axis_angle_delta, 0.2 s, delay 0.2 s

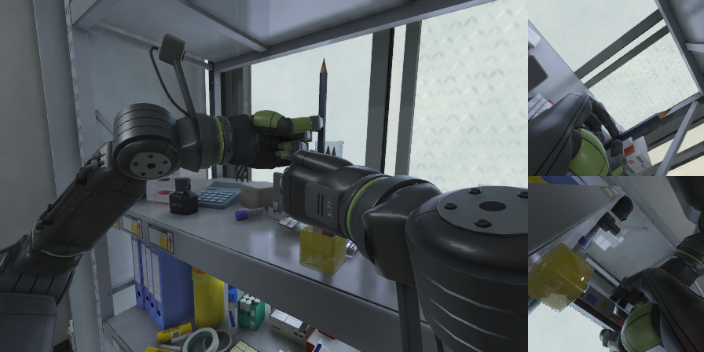R 400 189 1438, 96 26 9, -26 97 0, 32, tips 15 23 124, 24 69 125, 6 70 125, -10 43 56, -22 42 51. L 401 191 1519, 45 -89 6, -89 -45 3, 0, tips 18 -35 106, 19 -54 108, 7 -44 66, -10 -42 58, -22 -41 53. Camera 95 60 1494, 78 61 -14, 62 -79 0

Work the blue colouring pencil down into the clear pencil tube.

right position: 0.0 0.0 0.0; gripper: 1.7; thumb: 0.1 1.1 -0.2; index: 0.0 -0.6 -0.1; middle: 0.0 -0.5 -0.2; ring: 0.0 0.0 0.0; little: 0.0 0.0 0.0
left position: 0.0 0.0 -0.5; rotation: 0.20 0.92 0.35 0.1; gripper: 0.0; thumb: 0.1 -0.4 -0.1; index: 0.1 0.4 -0.1; middle: 0.0 0.0 0.0; ring: 0.0 0.0 0.0; little: 0.0 0.0 0.0
